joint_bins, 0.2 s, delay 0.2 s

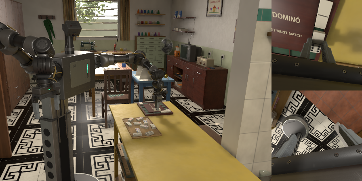R joints -2 129 -1 115 -69 33 122, 353 -541 344, 0 0 -100, 0 -100 0, 110. L joints 96 50 -125 83 -61 8 -18, 531 469 55, 0 0 -100, 62 -79 0, 26. Torso joints 801. Base. Camera 1114 -1291 734, -39 88 -28, 91 41 2

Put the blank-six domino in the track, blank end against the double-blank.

128 128 128 128 128 128 128 255 124 127 128 125 132 127 125 1 128 128 128 128
